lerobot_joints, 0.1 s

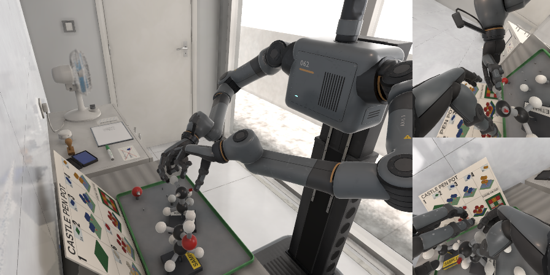R joints 13 58 -48 114 4 -29 133, 571 -128 961, 29 80 -52, 87 -45 -20, 36, tips 17 21 123, 26 73 124, 6 73 124, -13 40 64. L joints 55 46 -81 109 -1 -32 46, 564 -72 1000, 54 -13 -83, -32 88 -35, 96, tips 17 12 122, 29 -106 123, 6 -106 125, -13 -40 66. Torso joints 743. Base. Camera 839 536 1481, -44 -76 -47, -87 49 2
{"right_j1.pos": 13.0, "right_j2.pos": 58.4, "right_j3.pos": -47.7, "right_j4.pos": 113.6, "right_j5.pos": 3.8, "right_j6.pos": -28.8, "right_j7.pos": 133.2, "right_grip.pos": 37, "right_thumb_x.pos": 16.7, "right_thumb_y.pos": 20.8, "right_thumb_z.pos": 123.4, "right_index_x.pos": 25.9, "right_index_y.pos": 73.3, "right_index_z.pos": 124.3, "right_middle_x.pos": 5.6, "right_middle_y.pos": 73.2, "right_middle_z.pos": 124.5, "right_ring_x.pos": -13.2, "right_ring_y.pos": 40.4, "right_ring_z.pos": 64.1, "left_j1.pos": 55.0, "left_j2.pos": 45.5, "left_j3.pos": -81.2, "left_j4.pos": 108.7, "left_j5.pos": -0.8, "left_j6.pos": -31.7, "left_j7.pos": 45.6, "left_grip.pos": 100, "left_thumb_x.pos": 16.5, "left_thumb_y.pos": 12.5, "left_thumb_z.pos": 121.6, "left_index_x.pos": 29.1, "left_index_y.pos": -106.2, "left_index_z.pos": 123.4, "left_middle_x.pos": 5.6, "left_middle_y.pos": -106.4, "left_middle_z.pos": 124.8, "left_ring_x.pos": -13.1, "left_ring_y.pos": -40.4, "left_ring_z.pos": 66.4, "t1.pos": 742.8, "forward.pos": 0.0, "left.pos": 0.0, "turn_left.pos": 0.0}

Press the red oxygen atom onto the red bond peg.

{"right_j1.pos": 12.2, "right_j2.pos": 61.2, "right_j3.pos": -46.7, "right_j4.pos": 115.5, "right_j5.pos": 5.1, "right_j6.pos": -28.4, "right_j7.pos": 133.3, "right_grip.pos": 39, "right_thumb_x.pos": 16.8, "right_thumb_y.pos": 18.5, "right_thumb_z.pos": 123.4, "right_index_x.pos": 25.7, "right_index_y.pos": 75.1, "right_index_z.pos": 124.3, "right_middle_x.pos": 5.6, "right_middle_y.pos": 75.0, "right_middle_z.pos": 124.5, "right_ring_x.pos": -13.4, "right_ring_y.pos": 40.2, "right_ring_z.pos": 65.8, "left_j1.pos": 55.0, "left_j2.pos": 45.5, "left_j3.pos": -81.2, "left_j4.pos": 108.7, "left_j5.pos": -0.8, "left_j6.pos": -31.8, "left_j7.pos": 45.6, "left_grip.pos": 100, "left_thumb_x.pos": 16.7, "left_thumb_y.pos": 11.8, "left_thumb_z.pos": 122.0, "left_index_x.pos": 28.8, "left_index_y.pos": -106.4, "left_index_z.pos": 123.4, "left_middle_x.pos": 5.6, "left_middle_y.pos": -106.7, "left_middle_z.pos": 124.8, "left_ring_x.pos": -13.3, "left_ring_y.pos": -40.4, "left_ring_z.pos": 66.5, "t1.pos": 742.8, "forward.pos": -0.1, "left.pos": 0.0, "turn_left.pos": 0.0}
